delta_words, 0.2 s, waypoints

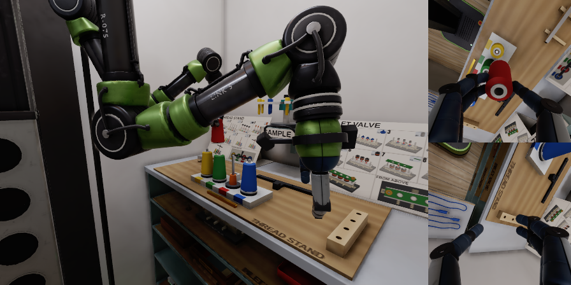R 175 149 324, 25 88 41, 25 -46 85, 55, tips 0 -37 145, 12 36 146, -12 36 147. L 14 62 805, 0 100 1, 43 -1 90, 35, tips 0 27 145, 12 -26 147, -12 -25 146. Base. Camera 327, 0 18 98, 100 1 0

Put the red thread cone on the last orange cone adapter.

R right 1 near 3 cw 1 open 1t500500500i500501500m500500500 L right 37 up 5 near 68 tipnear 1 cw 1 close 14t500484495i500513496m500513496 B500500500
